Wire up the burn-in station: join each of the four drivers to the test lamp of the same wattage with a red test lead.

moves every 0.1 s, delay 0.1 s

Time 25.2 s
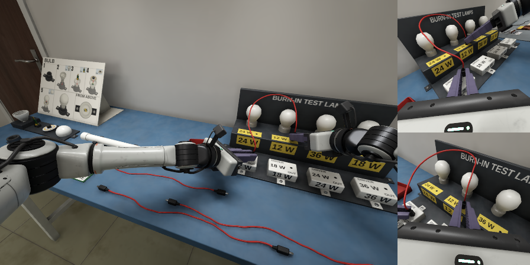C533 R581592383484551585598500518012e617537258 L543601368580538547551500414012e421560310

R500498500 L500529501
R500499500 L500531501e507515498
L500533501
hold
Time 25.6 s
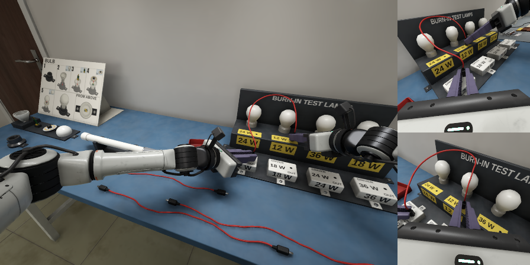C533 R581591383484551585598499518012e617537259 L543601369581536547550500414012e421563310

hold
L500532500
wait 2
L500529500
L500526500
L500519500
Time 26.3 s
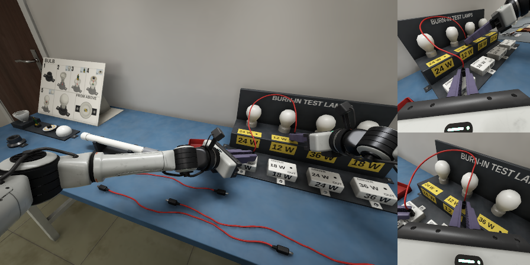C533 R581591383484551585598500518012e617537258 L543601369581535547551500414012e420565309

L500512500
L500506500
L500501500
L500499500
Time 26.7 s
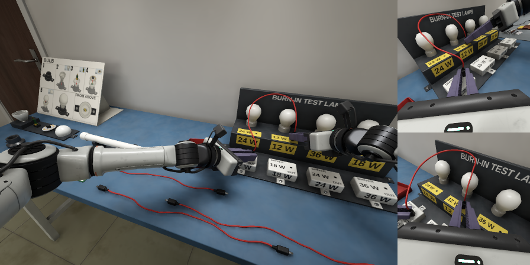C533 R581591382484551585598500519012e617537257 L543601368579540547551500414012e421560310

L500498500
hold
L499499500
hold
L499500500
hold
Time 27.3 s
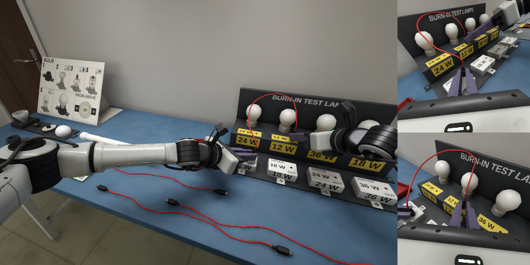C533 R581591382484551585598500519012e617537257 L543601368578541546551500414012e421559310

hold
R500499499500500500510 L499500500500500500510
hold
R500499499500500500517 L499500500500500500517
hold
R500502499500500500500
R500502500
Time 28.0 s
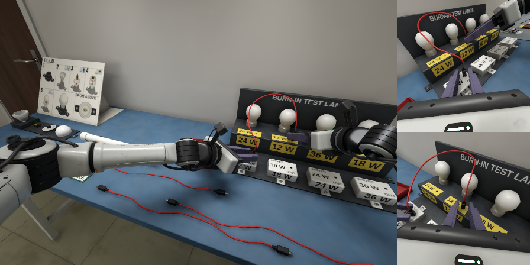C533 R581591382484551585598500519029e617536257 L542601368579541546551499414029e421559310

hold
hold
L500500499
R500500499 L499500498
R501496494 L495497497
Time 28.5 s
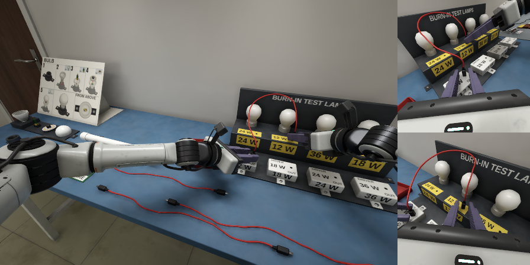C533 R581591382484551585598500519029e617537257 L543601368579541546551499414029e421559310

R502491487 L490493494
R504486478 L486489492
R505481470 L483486491
R507478463e518490465 L483484490
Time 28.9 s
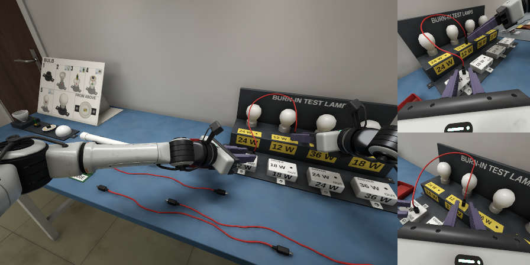C533 R582587377484551585598500519029e621535252 L538598366579541546551499414029e416558309

R508477458e517489461 L485484491
R508476456e516493457 L487485493
R507476456e514496455 L488485493
R507477458 L489485493
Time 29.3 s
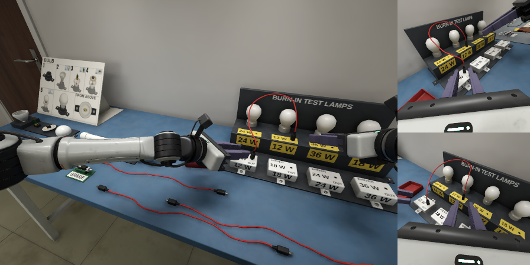C533 R586577359484550585598500518029e629532234 L532591362579541546551499414029e408554307

R507480461 L490486494e488488496
R505484470 L492489495e491488497
R503490481 L495493497
R501495490 L497497499
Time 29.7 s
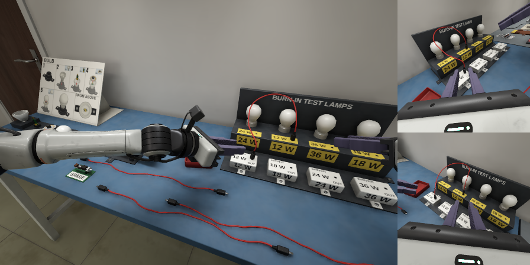C533 R589567341484550585598500519029e633533216 L527584359579541546551499414029e403548305

hold
hold
hold
R498501498498499499500 L496499499500501502500
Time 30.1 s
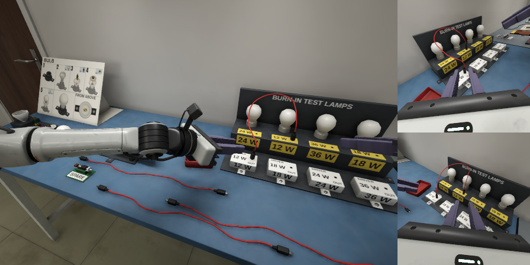C533 R589566339484551585598500519029e633534215 L526584359579541546551499414029e402548305

R495501496496498497500 L490497498500502505500
R491501493494496494500 L482494498500504510500
R486503491491494492500 L474493497499505514500
R484503488489492491500 L469490496498505516500
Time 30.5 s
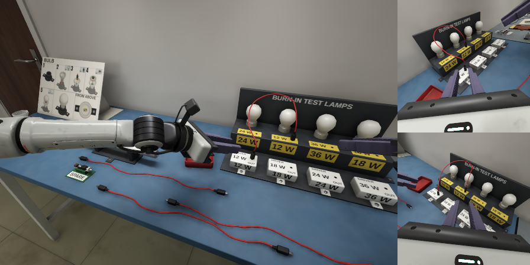C533 R587567338484556581597496522029e632532216 L522583358576547544548503412029e400539304

R483503487487492490500 L467490495498506517500
R483503487487492490500 L467490494498507517500
R484503487487492490500 L466490494498507517500
R484502487488492489500e490478520 L466489494498508518500
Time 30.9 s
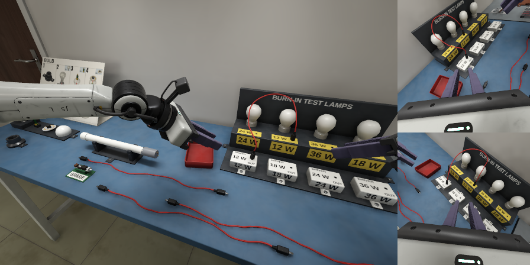C533 R579568331485574565592486537029e629524226 L506577356564568535537513408029e395524298

R484502486488492489500 L466489494498508518500
R484502486487492490500 L465489494498507517500e500483494
R484503486487492490500 L465489495498506517500
R485504486488492490500 L465493495499506518500
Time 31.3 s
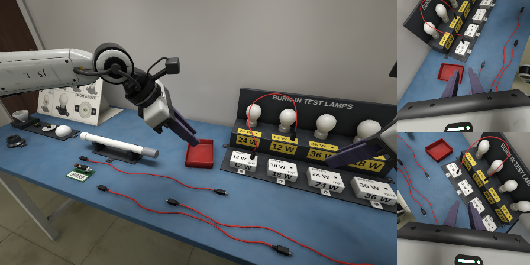C533 R571569325491587548584480551029e624515235 L490572353548584527522518404029e394518295

R485506487488492490500 L465498494499507518500
R485509487487492490500 L465504494498507518500
R485511486487492490500 L464509494498506517500
R485512486488493490500 L464512494499506517500
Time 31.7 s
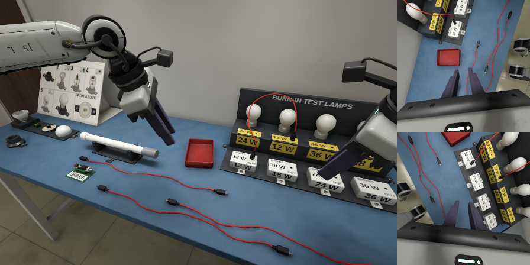C533 R566572320499595532574479564029e618510243 L476572350529593521508520402029e395515295

R485513485488492490500 L464513494499507517500
R486513485488492490500 L464513494498507517500e501495498
R486512486488492489500 L464512494498506518500
R486511486488492490500 L464511494499506518500
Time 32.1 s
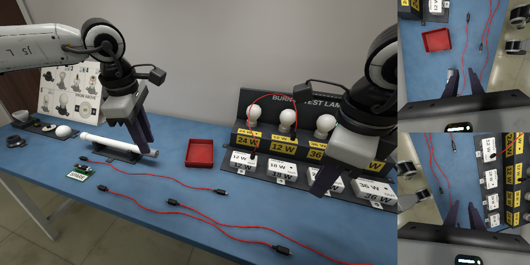C533 R558578312514598513561481577029e605505257 L458578347503599517492517402029e394513293

R486511486488492490500 L464511494499507517500
R486512486487493490500e469496523 L464512494498507517500
R486512486487493490500 L464512494498506517500
R486513486488492490500 L465514494499506516500
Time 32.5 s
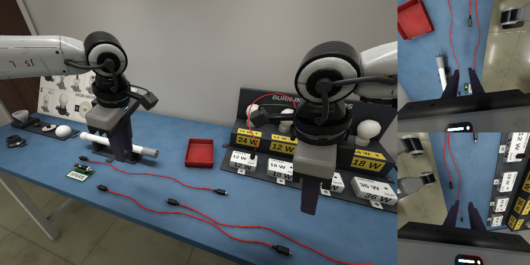C533 R553582307527596498550487586029e595504265 L444582344481597516479512403029e394513293

R487517486489492491500 L467517495499506516500
R487524486491494492500 L471524495499505514500e501503502
R487531486492495493500 L477530496499504511500
R490531489494496495500 L483530497499503508500
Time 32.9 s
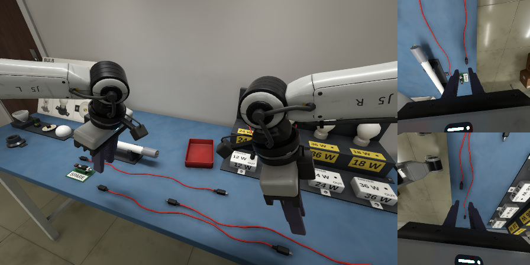C533 R546592299543589485538497592029e578509276 L428592342459590517468503405029e393516294

R493526493497498498500 L489526498499502505500
R496517496499499499500 L496517499500501503500
R499508498 L499509500
R500503500
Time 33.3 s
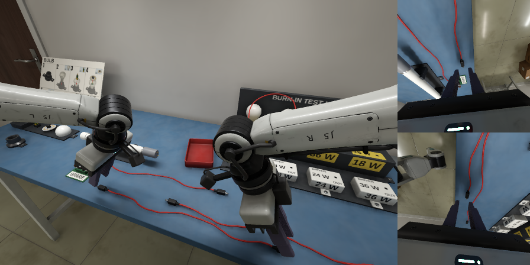C533 R544601297547586483535500594029e575514279 L424602341453587517465500406029e394519295

R500501500
hold
hold
R500504503 L500505500
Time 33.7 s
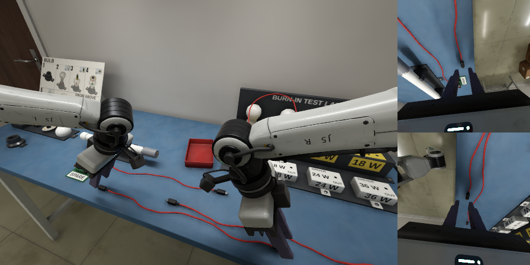C533 R544602296547587483535500594029e575514280 L424602341453587517465500406029e394519296

R501510505500499500497 L499510501500500500497e499507502
R501517506 L499516502500499500500e500511504
R501520506500499500500 L499520502e500515505
R501518504 L500519502e499515504
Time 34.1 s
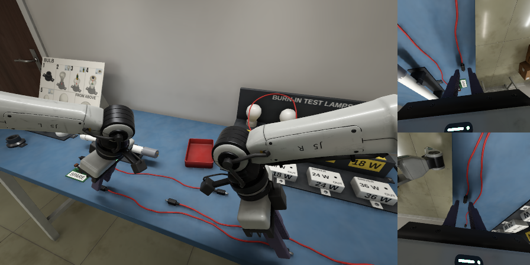C533 R544609299547586483534500594029e573518282 L424609342453587516466499406026e394523297

R500514501 L500514501e499512503
R500509500 L500508500e498508501
L500504500e499503500
hold
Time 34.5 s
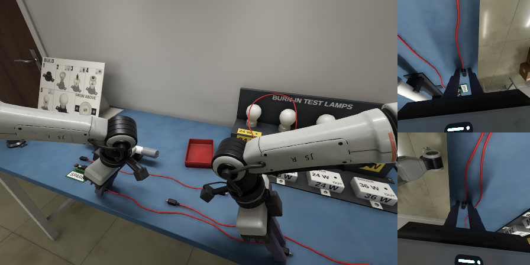C533 R544613299547586483534500594026e573520283 L424613342453587517466500406026e394527298

hold
hold
R500501500500500500474 L500502500499500500474
hold
hold
